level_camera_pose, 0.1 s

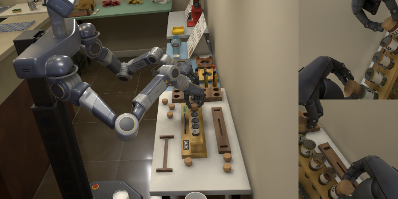R 123 776 1257, -1 100 3, 94 0 33, 25, tips 16 26 124, 24 67 125, 6 67 126, -10 43 56, -22 42 51. L 130 765 1443, 42 91 6, -78 32 54, 26, tips 15 -25 124, 23 -67 126, 6 -66 125, -10 -42 56, -22 -42 51. Base. Camera 929, -6 50 87, 99 11 0
R531694564499600503594500533025t500500500i500500500m500500500r500500500l500500500 L533691611542591506422532554026t500500500i500500500m500500500r500500500l500500500 B500500500

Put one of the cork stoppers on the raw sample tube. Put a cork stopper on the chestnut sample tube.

R531694564499600503594500533010t501518495i498490497m500492497 L532692611542591506422532554012t501484496i499510498m500508497r500501501
